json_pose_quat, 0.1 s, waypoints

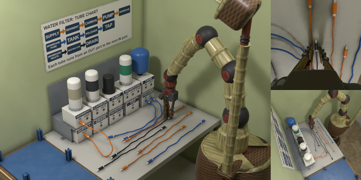R 506 -166 25, 0 0 -100, -99 11 0, 20. Camera -545 1661 1418, 50 -70 -50, -81 -58 0
{"arm": {"position": [0.506, -0.166, 0.025], "rotation": [0.002, 0.667, -0.745, 0.001], "gripper": 0.020}}

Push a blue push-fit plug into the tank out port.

{"arm": {"position": [0.505, -0.166, 0.023], "rotation": [0.004, 0.669, -0.743, -0.002], "gripper": 0.012}}
